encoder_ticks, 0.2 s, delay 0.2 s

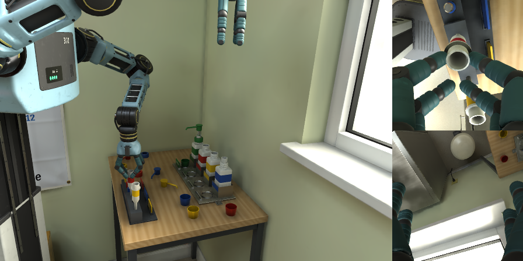R joints 123 -6 -133 16 -38 111 109, 576 -114 640, 0 0 -100, 0 100 0, 112, tips 19 -66 131, 19 66 131, -19 66 131, -19 -66 131. L joints 61 55 -114 130 -137 68 97, 252 175 148, 0 0 -100, 99 16 0, 19, tips 19 18 130, 19 -18 130, -19 -10 128, -19 10 128. Torso joints 911. Base. Camera 553 -787 642, -6 95 -31, 100 7 4
3453,1981,537,2230,1616,3311,3285,112,19,-66,131,19,66,131,-19,66,131,-19,-66,131,2743,2677,750,3524,494,2820,3150,19,19,18,130,19,-18,130,-19,-10,128,-19,10,128,911,0,0,2048

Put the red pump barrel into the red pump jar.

3453,1982,537,2232,1616,3311,3286,112,19,-66,131,19,66,131,-19,66,131,-19,-66,131,2757,2690,757,3549,509,2835,3148,4,19,10,129,19,-5,126,-19,-6,127,-19,6,127,911,0,0,2048
